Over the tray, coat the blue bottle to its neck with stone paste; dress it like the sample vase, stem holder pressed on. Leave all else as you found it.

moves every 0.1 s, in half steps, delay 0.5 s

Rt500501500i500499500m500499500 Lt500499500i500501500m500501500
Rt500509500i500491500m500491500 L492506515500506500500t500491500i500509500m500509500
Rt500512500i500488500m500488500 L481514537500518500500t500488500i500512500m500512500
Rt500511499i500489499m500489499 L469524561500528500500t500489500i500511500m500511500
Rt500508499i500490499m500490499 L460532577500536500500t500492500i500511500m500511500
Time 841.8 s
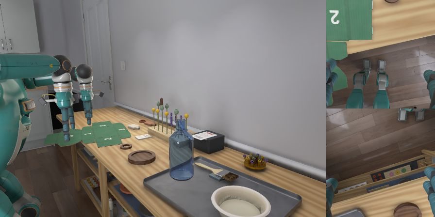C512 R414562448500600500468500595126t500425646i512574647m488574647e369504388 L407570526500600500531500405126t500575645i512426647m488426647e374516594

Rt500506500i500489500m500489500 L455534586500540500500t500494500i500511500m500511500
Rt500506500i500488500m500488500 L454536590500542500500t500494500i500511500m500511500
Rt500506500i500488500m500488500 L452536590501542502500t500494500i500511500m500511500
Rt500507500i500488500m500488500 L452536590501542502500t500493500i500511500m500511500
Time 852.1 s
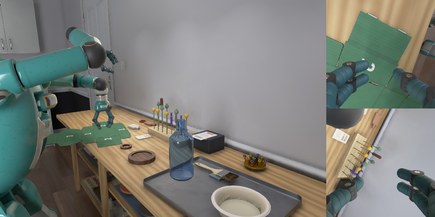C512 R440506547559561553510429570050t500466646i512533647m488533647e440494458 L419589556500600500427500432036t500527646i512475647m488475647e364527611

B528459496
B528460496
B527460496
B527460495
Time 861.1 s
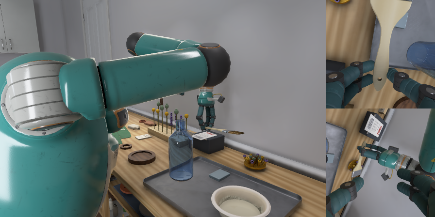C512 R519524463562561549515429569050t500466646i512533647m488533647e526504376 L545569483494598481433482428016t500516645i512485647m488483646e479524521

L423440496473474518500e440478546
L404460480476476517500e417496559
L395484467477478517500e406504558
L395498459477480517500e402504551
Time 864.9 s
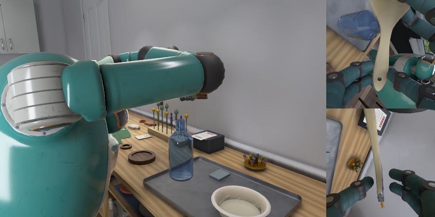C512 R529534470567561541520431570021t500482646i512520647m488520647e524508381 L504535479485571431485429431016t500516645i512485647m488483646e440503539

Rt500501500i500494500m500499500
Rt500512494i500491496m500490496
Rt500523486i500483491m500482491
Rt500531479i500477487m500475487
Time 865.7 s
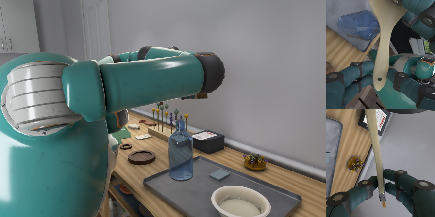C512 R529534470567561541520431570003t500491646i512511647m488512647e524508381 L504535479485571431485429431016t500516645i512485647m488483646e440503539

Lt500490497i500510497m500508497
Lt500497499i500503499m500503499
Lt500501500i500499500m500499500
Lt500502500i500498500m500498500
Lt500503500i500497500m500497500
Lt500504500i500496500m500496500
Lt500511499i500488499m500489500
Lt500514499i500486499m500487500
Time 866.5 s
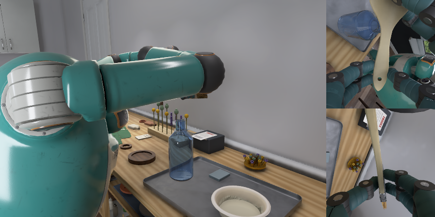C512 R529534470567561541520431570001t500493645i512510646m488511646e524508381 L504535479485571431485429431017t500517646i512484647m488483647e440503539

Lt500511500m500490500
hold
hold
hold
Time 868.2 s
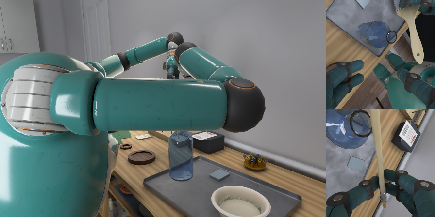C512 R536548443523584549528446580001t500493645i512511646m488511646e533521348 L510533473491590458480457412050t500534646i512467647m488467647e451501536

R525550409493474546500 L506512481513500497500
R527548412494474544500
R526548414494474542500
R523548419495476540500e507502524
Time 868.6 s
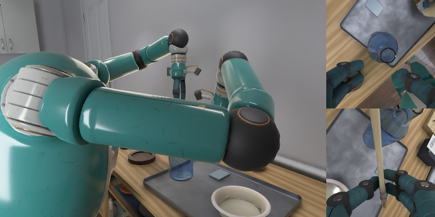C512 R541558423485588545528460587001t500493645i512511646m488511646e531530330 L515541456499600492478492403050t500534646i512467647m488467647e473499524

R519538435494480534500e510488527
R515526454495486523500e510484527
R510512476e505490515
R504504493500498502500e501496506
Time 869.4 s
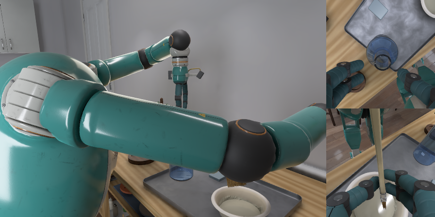C512 R549576390429566526516479596001t500493645i512511646m488511646e530535331 L517543453500600500478500402050t500534646i512467647m488467647e481498518

R504552499e499512512 L499556494
R504550499e497518514 L499550496
R502552499e495520513 L499548498
R500546500 L500540498
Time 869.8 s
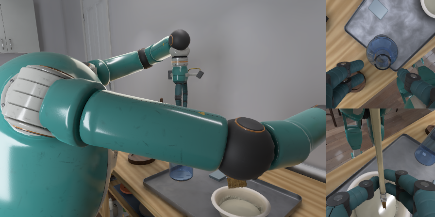C512 R549577389429566526516479597001t500493645i512511646m488511646e530535332 L517543453501600500478500402050t500534646i512467647m488467647e481498518

R500536500 L500522500
R500526502 L500506500
R500514500 L500500500
R500506500
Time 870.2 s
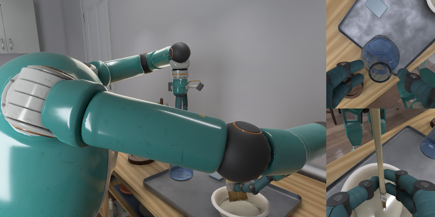C512 R550588389429566525516480597001t500493645i512511646m488511646e530537334 L516555451500600500478500402050t500534646i512467647m488467647e482503518

hold
Rt500528482i500476487m500475487
Lt500495500i500504500m500504500
R500502500 Li500505500m500505500
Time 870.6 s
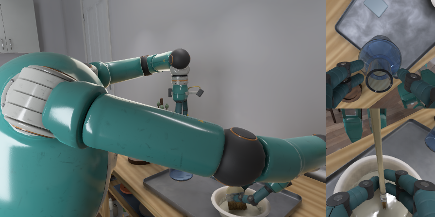C512 R550595389429566525515480597001t500493645i512511646m488511646e529540337 L516559451500600500478500402050t500534646i512467647m488467647e482506518

R500504500 Lt500494500i500505500m500505500
R500504500 Lt500494500i500505500m500505500
Lt500494500i500505500m500505500
Lt500494500i500505500m500505500
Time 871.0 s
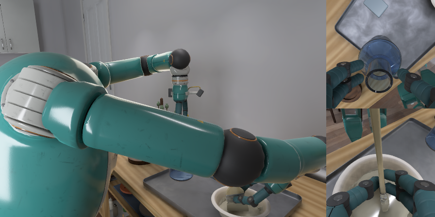C512 R550595389429566525515480597001t500493645i512511646m488511646e529541337 L516559451500600500478500402050t500534646i512467647m488467647e482506518

Lt500494500i500505500m500505500
Lt500499500i500505500m500505500
Lt500494498i500504499m500505499
Lt500481493i500512496m500513496
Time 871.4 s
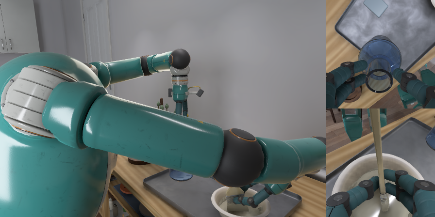C512 R550596389429566525515480597001t500493645i512510646m488511646e529541338 L516559451500600500478500402036t500526646i512473647m488473647e482506518

Lt500470486i500521492m500522492
Lt500468484i500523491m500525490
Lt500468484i500525491m500526490
Lt500469484i500525490
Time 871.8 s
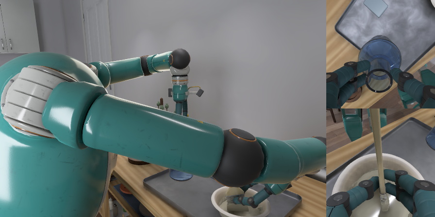C512 R550596389429566525515480597001t500493645i512510646m488511646e529541338 L516559451500600500478500402030t500524646i512477647m488476647e482506518

L500496500
R500504500 L500474500
R500506500 L502450499
L510436492
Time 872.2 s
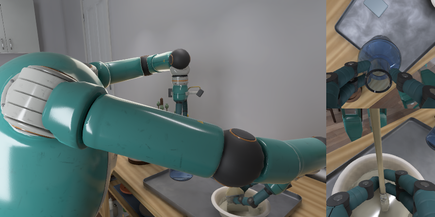C512 R550596389429566525515480597001t500493645i512510646m488511646e529541338 L516559451500600500478500402026t500521645i512478646m488477647e482506518

L520434484
L542448469
L564466453
L579484442e553490430
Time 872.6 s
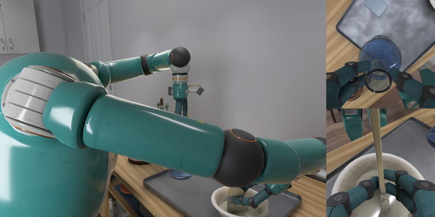C512 R550596389429566525515480597001t500493645i512510646m488511646e529541338 L516556451500600500478500402026t500521645i512478646m488477647e482505518

L582492441e550492425
L565496451e537496437
L545496465e525498454
L524498483e511498478
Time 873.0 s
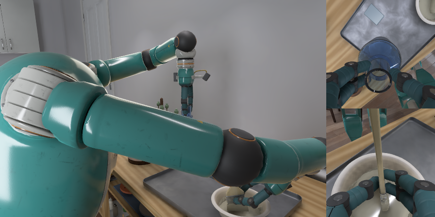C512 R550596389429566525515480597001t500493645i512510646m488511646e529541338 L523544446500600500478500402026t500521645i512478646m488477647e486500513

hold
hold
hold
R498474500 L500496500500542500500
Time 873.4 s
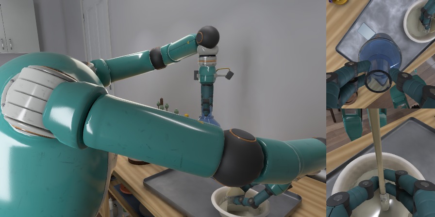C512 R550596389429566525515480597001t500493645i512510646m488511646e529541338 L538543435500600500478500402026t500521645i512478646m488477647e497498498

R496442501500500498500 L500496500500584500500
R487414503502498492500 L500496500500602500500
R471412510501496488500 L498498500500600500500
R451440517501494478500e494468439 L498498500500590500500e500500500
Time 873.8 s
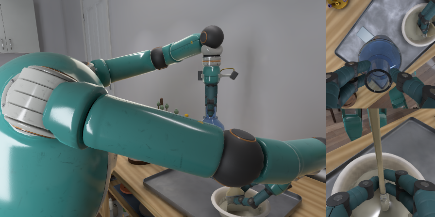C512 R550596389429566525515480597001t500493645i512510646m488511646e529541338 L540543434500600500478500402026t500521645i512478646m488477647e498498495

R432476525503492470500e488480438 L500498500500580500500e495484503
R419496528504488464500e486488445 L500496500500576500500
R412504535504484456500 L500498500500584500500
R411508539506484448500 L500498500500594500500
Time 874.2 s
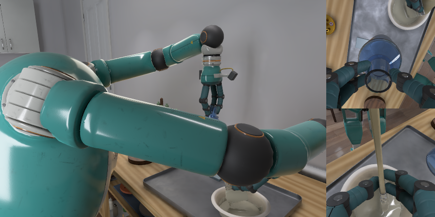C512 R548583390431568525514479597001t500493645i512510646m488511646e530537332 L540543434500600500428500431026t500521645i512478646m488477647e499500495

R421518539507482444500 L500498502500600500500e500504500
R438526539506480440500 L500496500500602500500
R455530537506480438500 L500496500500602500500
R465536535508480440500 L500500500500592500500
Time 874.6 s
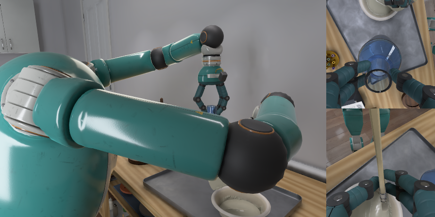C512 R534578395448583522501475597001t500493645i512510646m488511646e528532320 L540543434500600500401500485026t500521645i512478646m488477647e498499495

R471536534508480440500 L500498500500556500500
R473536537506480438500
R475536535506480438500 Lt500470485m500526489
R476534533507482442500 L498498500500500500500
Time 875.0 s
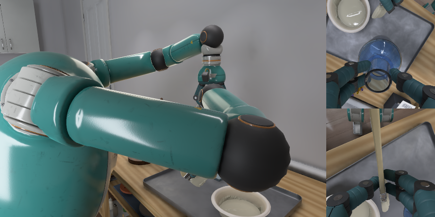C512 R519583404485597521476476594001t500493645i512510646m488511646e527530317 L540543434500600500417500556026t500521645i512478646m488477647e499500495

R480526526506486456500 L500498500
R488514516504492472500
L500496500
hold
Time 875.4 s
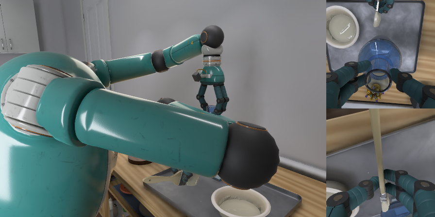C512 R514591412525593526454488588001t500493645i512510646m488511646e529535326 L540543434500600500440500580026t500521645i512478646m488477647e499501495

hold
hold
hold
hold
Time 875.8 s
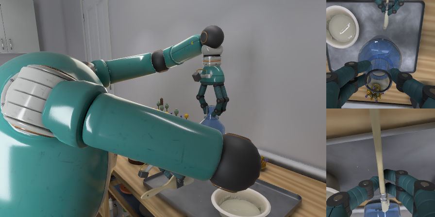C512 R510595416547582533444499583001t500493645i512510646m488511646e528543337 L540543434500600500440500580026t500521645i512478646m488477647e499502495

hold
hold
hold
hold
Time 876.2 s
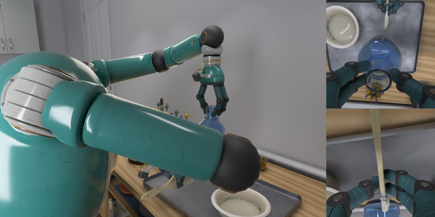C512 R510595416547582533444499583001t500493645i512510646m488511646e528543338 L540543434500600500440500580026t500521645i512478646m488477647e499501495

R522498493
R551494485
R574492482501500502500
R583494487503498505500
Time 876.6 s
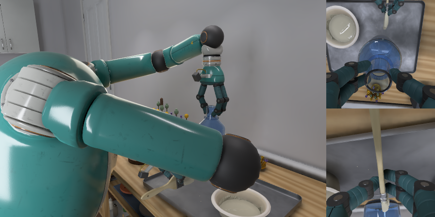C512 R511595416547582533444499583001t500493645i512510646m488511646e528543338 L540543434500600500440500580026t500521645i512478646m488477647e499501495

R565494511505498505500
R537496535507498506500
R507498543504498501500
R487498538501500496500 L500498500500494500500
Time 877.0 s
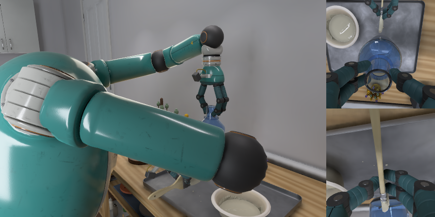C512 R518594414547582533444498583001t500493645i512510646m488511646e528541333 L540543434500600500440500580026t500521645i512478646m488477647e499501495

R482500525499504496500 L498496500500456500500
R489500512499510498500 L499496498500416500500
R492500506500510498500 L500496498498396500500
R492498506500510498500 L500498500498392500500
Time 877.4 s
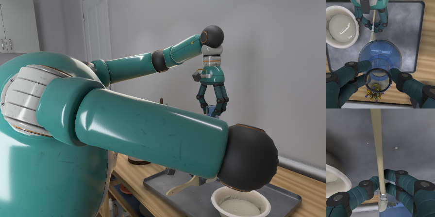C512 R529594418543583536443493582001t500493645i512510646m488511646e529535326 L540543434500600500440500580026t500521645i512478646m488477647e499501495

R492500506500510500500t500528483i500475486e503502523 L500498500500390500500e495484505
R494500507500510500500 L498496500500390500500
R494500507500510500500 L500496500499392498500
R494498507500512500500 L500496498499392498500
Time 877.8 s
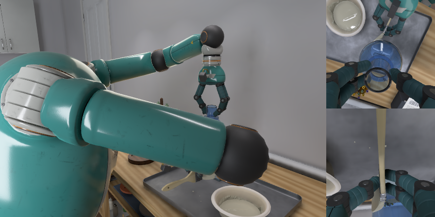C512 R527594422547582534447495585001t500493645i512511646m488511646e529538334 L540543434500600500413500550026t500521645i512478647m488477647e499501495

R494500507500512500500 L500498498500390500500
R496500507500510500500 L500496500500390500500
R496500507500510500500 L500498500498392500500
R494498507500510500500 L498496500498392500500
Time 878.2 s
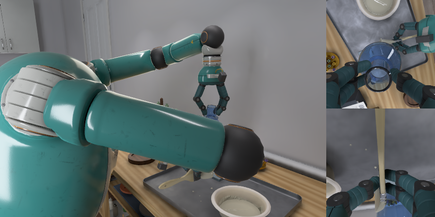C512 R526594424549582531453495588001t500493645i512511646m488511646e530539339 L540543434500600500404500472026t500521645i512478647m488477646e498498495

R494498509500510500500 L499496498498392500500
R496498509500510500500 L500496498498392500500e496482499
R496500509500510500500 L500498498498390500500
R496500507500510500500 L500496500498390500500
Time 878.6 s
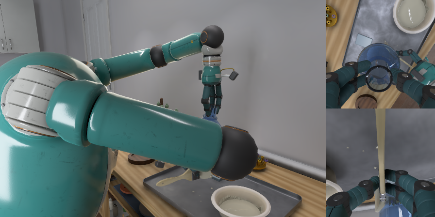C512 R525594425551582526461495592001t500492645i512511646m488511646e529541344 L540543434500600501454501411026t500521645i512478647m488477646e498496495

R496500507500510500500 L498496500498392500500
R496500507500510500500 L500498500498392500500
R496500509500510500500 L500498498498390500500
R496500507500512500500 L500496498498392500500e494480499
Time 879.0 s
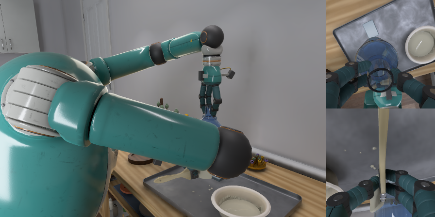C512 R524593427553582522469495595001t500492645i512511646m488510646e528543348 L540543434500600501532501405026t500522646i512479646m488478646e497493495

R496500507498510500500 L498498500498392501500
R496498507498510500500 L500496500498392500500
R498498510500510498500e497494522 L500496500500392500500
R498500508500510500500e499488522 L500496500500392502500
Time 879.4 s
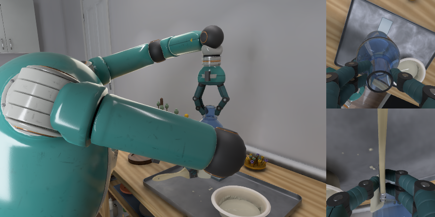C512 R523594428555582518476495597001t500492645i512511646m488510646e528545352 L540543434500600501590500457026t500522646i512479646m488478646e496491495

R498500508500510500500e499486522 L498496500498392501500
R496500507500510500500e499488522 L498498500498390500500
R498498510500510500500e499486522 L500496498498390500500
R498500510500510500500e498486524 L499498498498390501500t500471487i500526489m500527489
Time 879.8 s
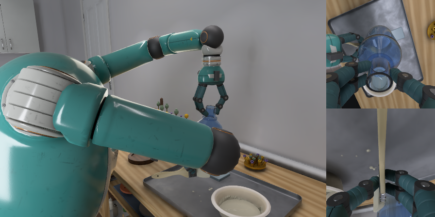C512 R523593430556582513485495599001t500492645i512511646m488510646e526546357 L540543434500600500593500535026t500521646i512479646m488478646e495487495

R498500510500510500500e499486522 L499498498498392501500
R498500508500510500500e499488520 L500498500498398501500
R499500506500506500500e499492512 L500496500498436501500
L500496500498476501500
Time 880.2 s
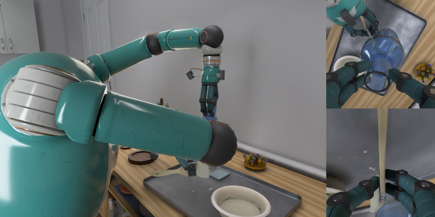C512 R522593431557582508492495600001t500492645i512511646m488510646e526543362 L540543434501600501539499592026t500520645i512478647m488477647e494483494

R500498500 L500496498498496500500
hold
hold
L498496500
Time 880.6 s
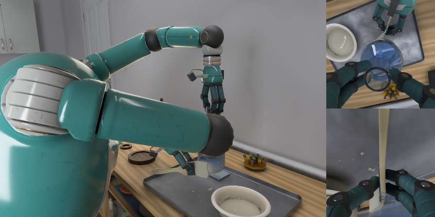C512 R522594433558582504500495600001t500492645i512511646m488510646e526541367 L540543434500600500466500594026t500521645i512478647m488477647e493479492

hold
hold
hold
hold
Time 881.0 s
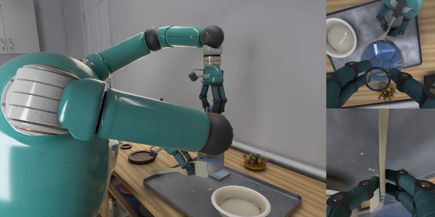C512 R522594433558582504501495600001t500492645i512511646m488510646e526540367 L540543434500600500462500593026t500521645i512478647m488477647e493479492

hold
hold
hold
hold
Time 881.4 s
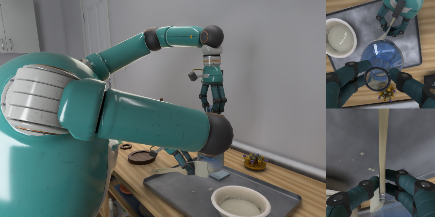C512 R522594433558582504500495600001t500492645i512511646m488510646e526540367 L540543434500600500462500593026t500521645i512478647m488477647e493479492

hold
hold
R500498473503500505500e515478473
R501494445507498512500e526470434
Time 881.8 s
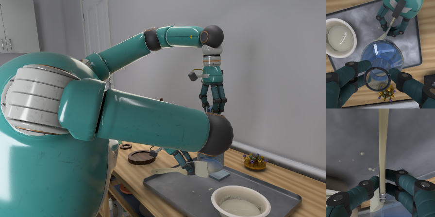C512 R522594433558582504500495600001t500492645i512511646m488510646e526540367 L540543434500600500462500593026t500521645i512478647m488477647e493479492

R500480420510498529500e528472387
R500466410511498548500e519476355 L500498498500508502500
R515458419512496556500 L500496500500544500500
R533460438511496560500 L500498500500584500500
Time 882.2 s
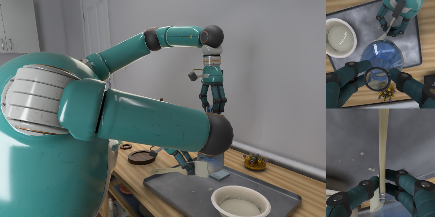C512 R522594433557582504500495600001t500492645i512511646m488510646e526540367 L540543434500600500462500593026t500521645i512478647m488477647e493479492

R562464465510496562500 L500498502500604500500
R586466485513496560500 L500498502500608500500
R594470493513496558500 L500498502500604500500
R586474491512494556500 L500498500500600498500
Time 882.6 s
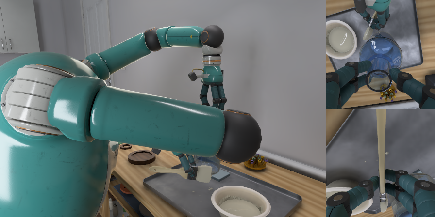C512 R522588416535593512502487599001t500492645i512511646m488511646e531534345 L540543434500600500468500595026t500522646i512479646m488478646e493479492

R572480474511494558500 L500496500500602500500
R556488453509494560500 L500496500500606500500e504510501
R535498430507494559500 L500498500500608500500
R520506416505494557500 L498496500500608500500
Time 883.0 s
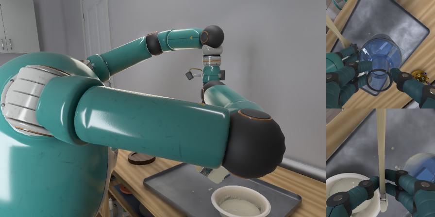C512 R535581409492598520506480598001t500492645i512511646m488511646e530530325 L540543434499600500541500591026t500522646i512479646m488478646e494483494

R508526430505496542500 L498496500500608500500
R504546458502498525500 L500498500500608500500
R500560482 L500498500500610500500e502510500
R501564494 L500496500500608500500
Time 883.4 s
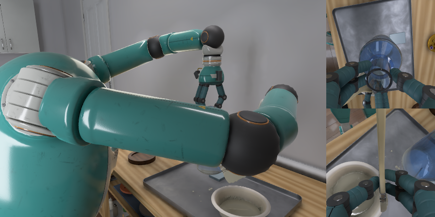C512 R549577402450583525512478597001t500492645i512511646m488511646e530532329 L540543434500600500593500537026t500522646i512479646m488478646e495487494

R500560500498500500500 L498496500498608500500
R500554500 L498500500498608500500
R500530500 L500498500500610498500
R500510500 L500496500500608498500
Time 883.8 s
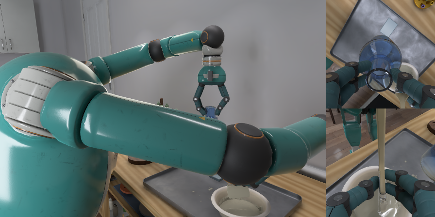C512 R550584389429565526516478596001t500492645i512511646m488511646e530537333 L540543434500600500591501459026t500522646i512479646m488478646e496490495

R500502500 L500496500500608500500
L500498500500604500500e502506500
L500498500500572500500
L500496500500530500500
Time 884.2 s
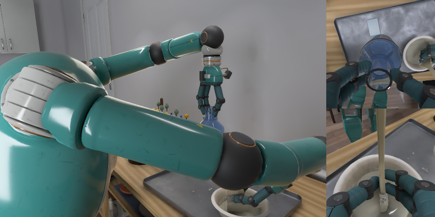C512 R550596389429565526516479596001t500492645i512511646m488511646e528542338 L540543434500600500533500406026t500522646i512479646m488478646e497493495

hold
hold
L498498500500500500500
hold
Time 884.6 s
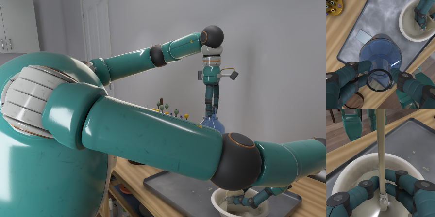C512 R550596389429566526516479597001t500492645i512511646m488511646e528543338 L540543434500600500459500409026t500522646i512479646m488478646e498496495

R500500500 L500496500
R500480500
R498454500
R498424501501498496500e509462471
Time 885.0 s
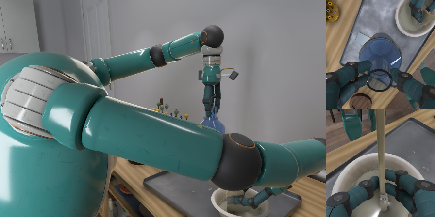C512 R550596389429566526516479597001t500492645i512511646m488511646e528543338 L540543434500600500453500412026t500522646i512479646m488478646e498496495

R495410505500496492500e510442465
R485428519503492476500e507444454
R474464533506488456500e498462448
R466488539508484447500e493476451
